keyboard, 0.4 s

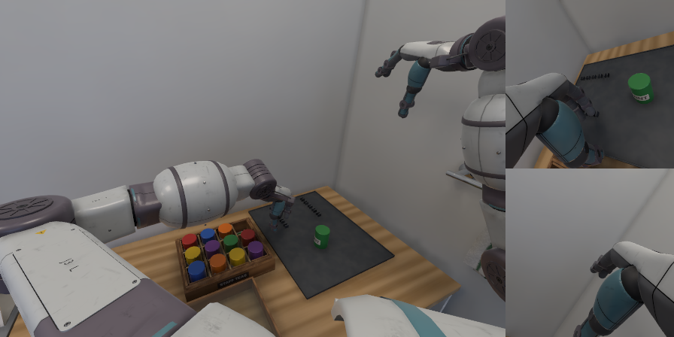R 370 124 644, -7 82 57, -11 -57 81, 119, tips 21 -14 152, 30 130 154, 6 130 155. L 75 541 623, -1 100 1, -48 0 -88, 56, tips 21 -20 153, 34 -96 155, 9 -96 155. Base. Camera 663, -1 48 88, 100 3 0

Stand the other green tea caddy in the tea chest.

L> d95 s4 e3 x1
